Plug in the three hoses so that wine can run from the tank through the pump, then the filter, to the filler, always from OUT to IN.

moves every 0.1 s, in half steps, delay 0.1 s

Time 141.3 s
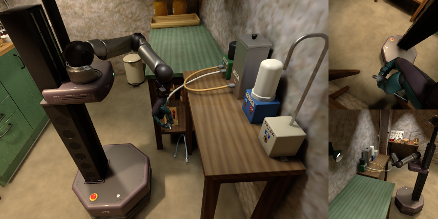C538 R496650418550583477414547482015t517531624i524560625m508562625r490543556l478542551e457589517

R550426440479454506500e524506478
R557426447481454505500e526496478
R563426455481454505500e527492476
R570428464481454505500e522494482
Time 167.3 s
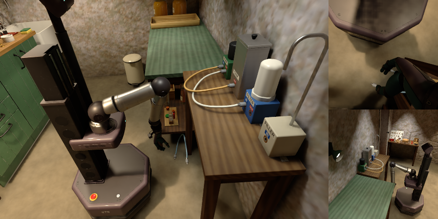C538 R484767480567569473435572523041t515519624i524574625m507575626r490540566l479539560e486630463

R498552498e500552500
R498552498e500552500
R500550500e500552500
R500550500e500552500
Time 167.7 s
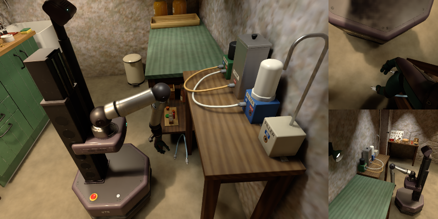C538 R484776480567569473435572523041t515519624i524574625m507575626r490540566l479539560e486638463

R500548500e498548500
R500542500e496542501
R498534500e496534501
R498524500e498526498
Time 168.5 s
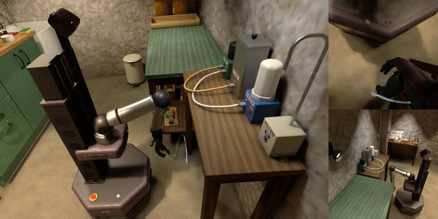C538 R484785480567569473435572523041t515519624i524574625m507575626r490540566l479539560e486647463

hold
R518512499500500502500
R540526501499500506500
R566540504499500508500
R584550506500498510500
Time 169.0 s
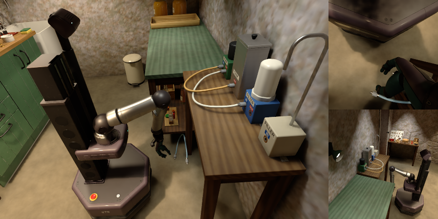C538 R487787480566570473433571523041t515519624i524574625m507575626r490540566l479539560e486649464

R594556507500498510500
R599558506500498510500
R592556507500498510500
R582550505500498510500
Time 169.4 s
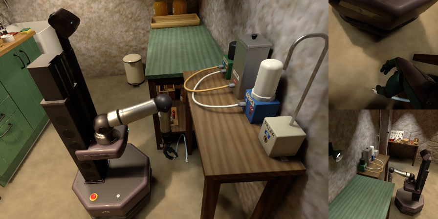C538 R502796481562574472429567522041t515519624i524574625m507575626r490540566l479539560e489659460

R570542505500498510500
R560536503499498508500
R548528503
R535522500499500504500
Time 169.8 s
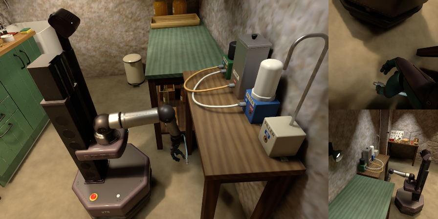C538 R513803482558577472426564521041t515519624i524574625m507575626r490540566l479539560e491670454

R522512500
hold
R506502501
hold
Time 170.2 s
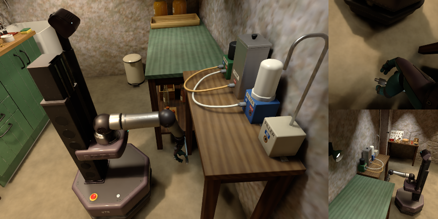C538 R517805482557578472425563521041t515519624i524574625m507575626r490540566l479539560e491673453

R500500500
hold
hold
R499508504499502486500
R501518508497506473500
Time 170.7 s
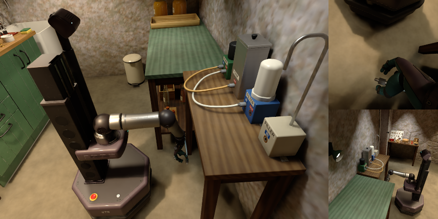C538 R517806482557577472425563521041t515519624i524574625m507575626r490540566l479539560e491673454

R502528513497510463500
R504530513496512458500
R508530514496512457500
R510528514497512459500
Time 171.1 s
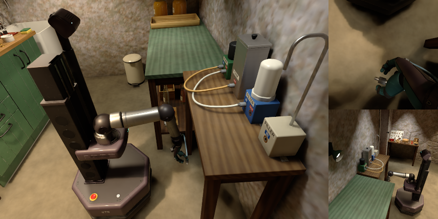C538 R518810484569564467440577523041t515519624i524574625m507575626r490540566l479539560e488673473

R512524512498510465500
R515518509501508474500
R511510506501504484500
R508506501500502490500
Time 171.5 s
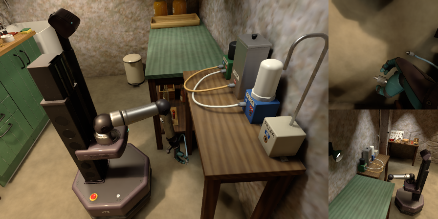C538 R520813485578550462456586524041t515519624i524574625m507575626r490540566l479539560e484677484

hold
R500500500
hold
hold
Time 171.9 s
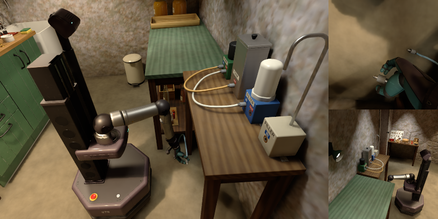C538 R521813486579548462459588524041t515519624i524574625m507575626r490540566l479539560e484678485

hold
Rt500504500i500496500m500494499
hold
Rm500495500
Rt500503500i500497500m500496500
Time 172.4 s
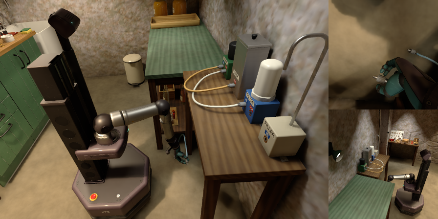C538 R521813486579548462459588524033t515522624i524571625m507569625r490540566l479539560e484678485

Rt500503500i500497500m500496500
Rt499503500i500497500m500495500
Rt499504500i500497500m500495500
Rt500504500i500497500m500495500
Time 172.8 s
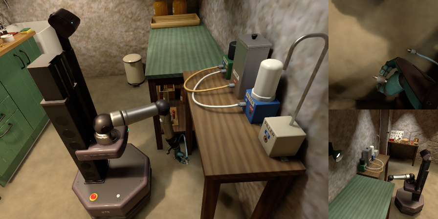C538 R521813486579548462459588524025t515526624i523567625m507564625r490540566l479539560e484678485

Rt500504500i500497500m500495500
Rt500504500i500497500m500498500
Rt500499500i500497501m500501500
Ri500497500
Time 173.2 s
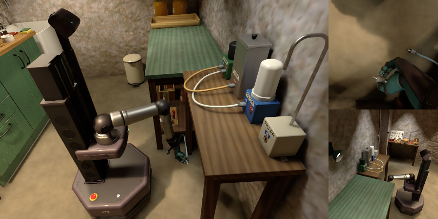C538 R521813486579548462459588524020t515528624i524563625m507562626r490540566l479539560e484678485

Ri500496500
Ri500494500
hold
Rt500502500i500499500m500499500
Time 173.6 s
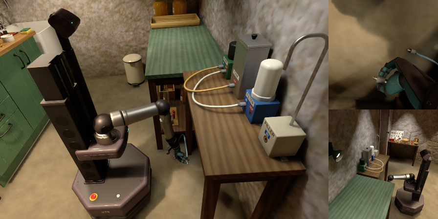C538 R521813486579548462459588524020t515525624i524559626m507562626r490540566l479539560e484678485

Rt502515496i499496497m499493497r500501499l500501499
Rt503527491i498490495m499488494r500500497l500500497
R498498498i498489495m499489495l501500497
R494492491498500502500i498488495r500500497l501500497
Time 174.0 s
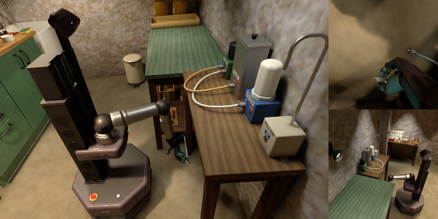C538 R521813486579548462459588524015t515529624i524559625m506560625r490540564l479539557e484678485

R486484479495502503500i498487495r500500497l501501497e500482502
R476472463491504504500t502524492m500489495r500500497e499468504
R468462451489504506500m500488495r500500497l500500498
R464452444487506506500t502525491i497487495r500500497l500500498
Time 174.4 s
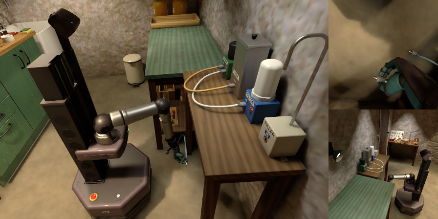C538 R518810481578548459457588522015t515529624i524559625m507560625r490540560l479540554e484674485

R460446440484506507500t503526490l500500498
R460440440484508507500t503528490i497486495m499487494r500501498l500501498
R462436442484508507500t503528489i497485494m499486493
R464432444484508507500t503529489r499501499l500501499
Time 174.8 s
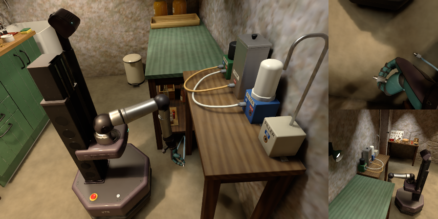C538 R512801471574547453454587516015t515530624i523559625m507560625r491541558l479541552e484665483

R465428447484508507500t503531487i497484493m498485492r499501499l500501499
R468424451484508507500
R472420456486510508500r500501499
R474418463486510508500i498484494r500501499
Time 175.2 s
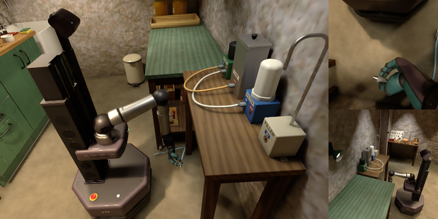C538 R506790463570546446451587511015t514530624i522559625m506561625r490541557l478542551e483655481

R478418465486510508500
R480416468485510505500
R482414468483508505500
R483412468479506502500
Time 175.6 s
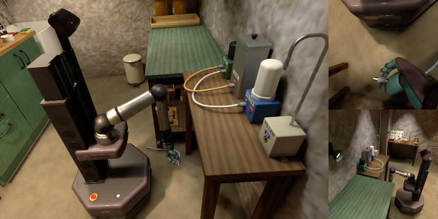C538 R503776458565544438449585506014t511530623i523558625m506562625r490542556l478542551e481644477

R485412471473502501500t509530488i498486494m499482491r500501499
R485414471468498498500
R485414471462496495500e469464535
R489416472458494494500
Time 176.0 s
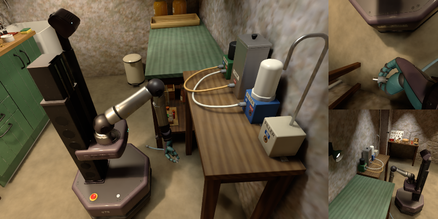C538 R501762453566533432449585492014t511530623i524557625m508562625r490543556l478542551e477636478

R491418474459492492500t510531487
R491420472457492492500
R491418470455490492500
R492418468455490492500
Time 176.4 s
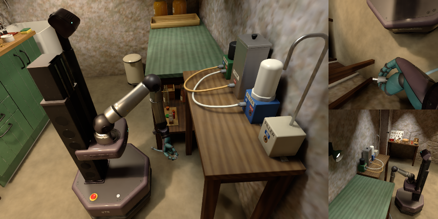C538 R499749448570515430453583470014t512530623i524557625m508562625r490543556l478542551e472633485

R494416464455486492500t510531487m497481490
R495416462454484494500
R496416458456480494500
R494418456456476496500m500483491
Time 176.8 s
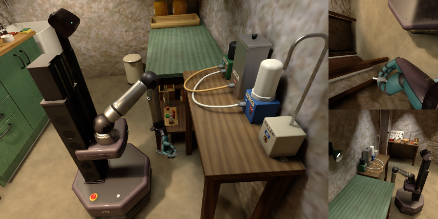C538 R499735442576495435459574446014t515530624i524558625m504560625r490543556l478542551e469632490

R494420456458474496500i497484493m501485492
R494422454460472497500
R497422453460472497500
R497420451462472497500
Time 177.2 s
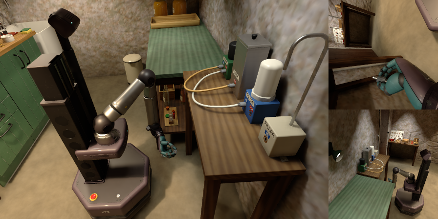C538 R499722436584481450470560426014t516530624i524558625m506560625r490543556l478542551e465631494

R495422450462472497500
R497426453464474497500
R496434457466476498500
R497444463472480499500t504531487
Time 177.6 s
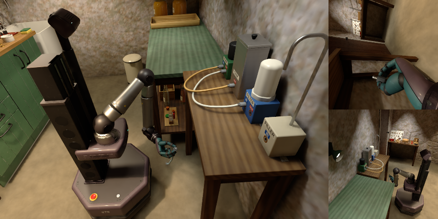C538 R499710429590471468483543412014t517530624i524558625m506560625r490543556l478542551e464632496

R497456471478484500500
R497472481486488499500
R498484489
hold
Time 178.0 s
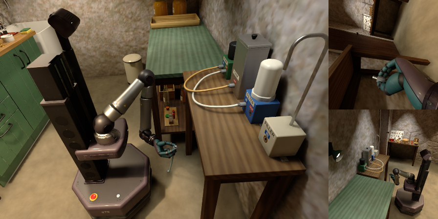C538 R498704426592468478490534407014t516530624i524558625m506560625r490543556l478542551e465634497

hold
hold
hold
R498498498
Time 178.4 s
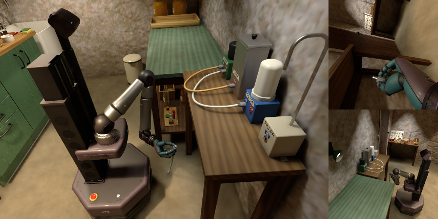C538 R498704426592468479490534406014t516530624i524558625m506560625r490543556l478542551e465634497

R498494498
R498486498e497488504
R500476498e497480504
R500468500e499470504
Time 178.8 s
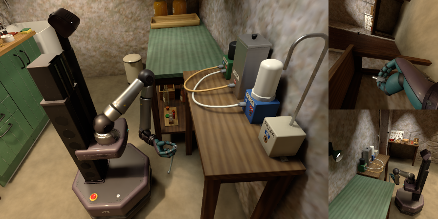C538 R498702426592468479490534406014t516530624i524558625m506560625r490543556l478542551e465632497

R500460500t503531487e502462502
R498452500e500454500
R498444500e498444500
R498436500e494436497
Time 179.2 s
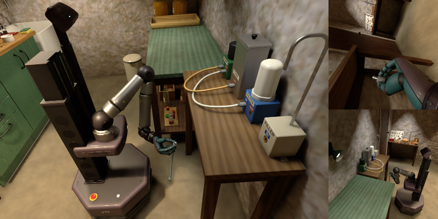C538 R498695426592468479490534406014t515530624i524558625m506560625r490543556l478542551e465625498

R500432498e493430497
R500436498e496436497
R498438498e498438500
R498438500e498438500
